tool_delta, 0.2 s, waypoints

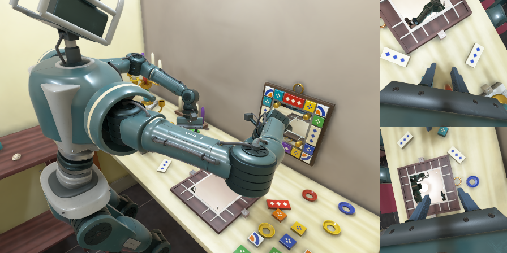R 195 555 680, -28 91 31, 75 0 66, 67. L 2 632 861, -2 92 -39, -100 0 6, 37. Base. Camera 707, 1 53 85, 100 -1 0

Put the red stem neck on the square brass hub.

R500500500500500500500 L459523472467502572500 B500500500
